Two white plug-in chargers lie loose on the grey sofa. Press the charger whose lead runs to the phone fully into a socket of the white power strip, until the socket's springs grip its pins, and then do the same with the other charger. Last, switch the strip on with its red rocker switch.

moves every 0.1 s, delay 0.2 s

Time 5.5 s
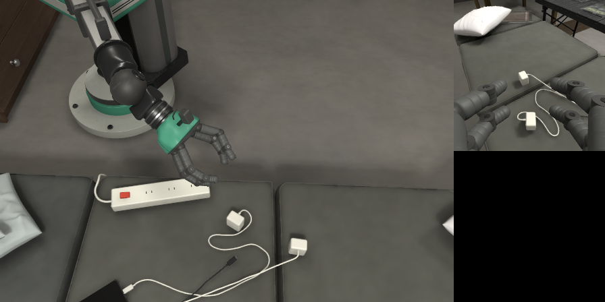C556 R493665351573550453446500416049t518467646i518532647m482532647r482468647e437634402

R500525500e500522500
R500524500e500521500
R500525500e501522500
R500525500e500521500
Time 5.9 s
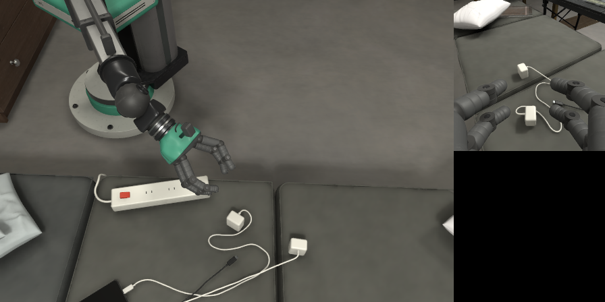C556 R493677351573550453446500416049t518467646i518532647m482532647r482468647e437644402

R500525500e500521500
R500524500e500521500
R500525500e500521500
R500524500e500521500
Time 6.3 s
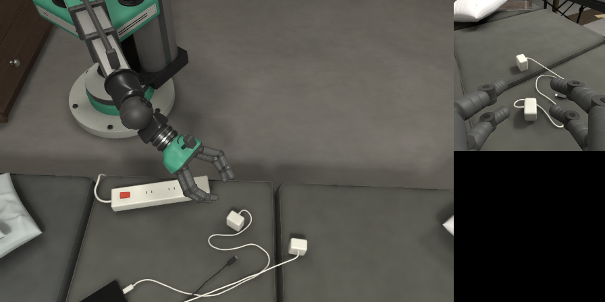C556 R493687351573550453446500416049t518467646i518532647m482532647r482468647e437654402

R500524500e500522500
R500524500e500521500
R500524499e500522500
R500522500e500521500
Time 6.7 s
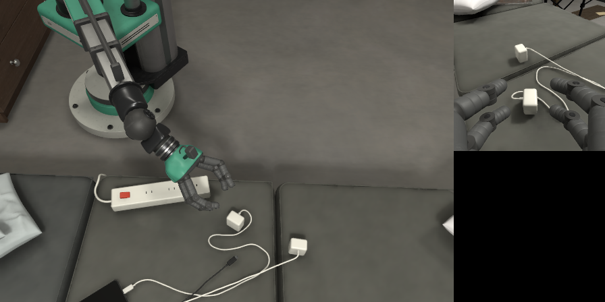C556 R493695351573550453446500416049t518467646i518532647m482532647r482468647e437664402

R500519500e499522501
R500516500e499518501
R499511500e499512500
R499506500e500506500
